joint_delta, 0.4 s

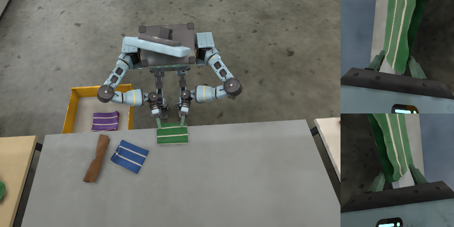R joints 125 32 -121 131 1 -80 26, 529 -84 805, 89 22 -40, 41 1 91, 64. L joints 125 29 -121 130 2 -81 28, 526 65 806, 89 -24 -40, -41 1 -91, 64. Torso joints 297. Base. Camera 1033 27 2000, -45 -3 -89, 4 100 -5

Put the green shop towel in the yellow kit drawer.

R505504504519505488495489 L504502506517507486496489 B500500500
